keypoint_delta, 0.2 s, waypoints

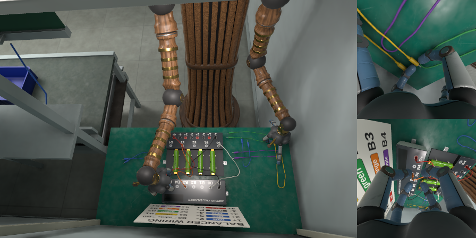R -200 1214 150, 12 99 2, 57 -8 82, 40, tips 0 -30 179, 30 0 179, 0 30 179, -30 0 179. L 489 1464 435, 1 100 -5, -100 1 2, 17, tips 0 19 162, 146 0 158, -2 -18 161, -146 0 157. Base. Camera 1466, -9 92 39, 99 10 0

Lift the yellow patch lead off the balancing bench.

R499500500505499504500499496t500501500i500500500m500500500r501500501 L502504500489499500503501500t500502502i500500500m504494504r500500500 B500500500
